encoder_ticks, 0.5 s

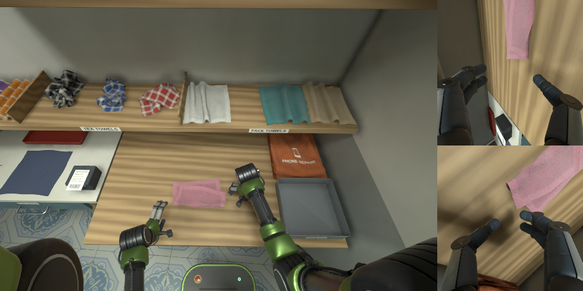R joints -17 2 86 -11 -100 -42, 466 -88 102, 21 33 -92, 48 78 39, 33, tips 0 -26 146, 12 24 146, -12 24 147. L joints 15 -33 113 6 -66 -26, 369 241 137, 80 -12 -58, -58 9 -81, 78, tips 0 49 145, 12 -47 146, -12 -47 146. Torso joints 817. Base. Head 0 54. Camera 104 0 1013, 58 0 -81, 0 -100 0
1854,2066,3029,1918,909,1569,33,0,-26,146,12,24,146,-12,24,147,2223,1670,3330,2119,1292,1751,78,0,49,145,12,-47,146,-12,-47,146,817,0,0,2048,2047,2668

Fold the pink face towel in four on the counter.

1734,2226,2752,1786,935,1498,33,0,-26,146,12,24,146,-12,24,147,2224,1670,3330,2120,1292,1750,79,0,49,145,12,-47,146,-12,-48,146,817,0,0,2048,2048,2668
